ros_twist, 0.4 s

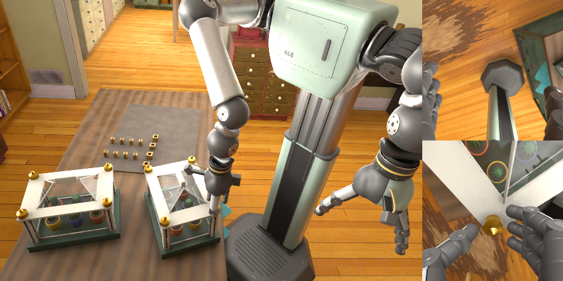R 510 55 171, -2 -1 -100, -79 -61 2, 36, tips 0 -27 145, 23 25 146, 0 26 147, -23 25 146. L 448 384 377, -1 0 -100, 40 -92 0, 126, tips 0 76 145, 23 -74 147, 0 -74 147, -23 -74 147. Base. Camera 931 440 847, -56 -56 -61, -74 67 6

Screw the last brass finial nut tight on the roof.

right_twist: {linear: {x: -0.002, y: 0.000, z: -0.001}, angular: {x: 0.00, y: 0.01, z: 2.01}}
right_gripper: {position: 0.036}
right_thumb: {thumb_x: 0.000, thumb_y: 0.000, thumb_z: 0.000}
right_index: {index_x: 0.000, index_y: 0.000, index_z: 0.000}
right_middle: {middle_x: 0.000, middle_y: 0.000, middle_z: 0.000}
right_ring: {ring_x: 0.000, ring_y: 0.000, ring_z: 0.000}
left_twist: {linear: {x: 0.000, y: 0.000, z: 0.000}, angular: {x: 0.00, y: 0.00, z: 0.00}}
left_gripper: {position: 0.126}
left_thumb: {thumb_x: 0.000, thumb_y: 0.000, thumb_z: 0.000}
left_index: {index_x: 0.000, index_y: 0.000, index_z: 0.000}
left_middle: {middle_x: 0.000, middle_y: 0.000, middle_z: 0.000}
left_ring: {ring_x: 0.000, ring_y: 0.000, ring_z: 0.000}
cmd_vel: {linear: {x: 0.000, y: 0.000}, angular: {z: 0.000}}
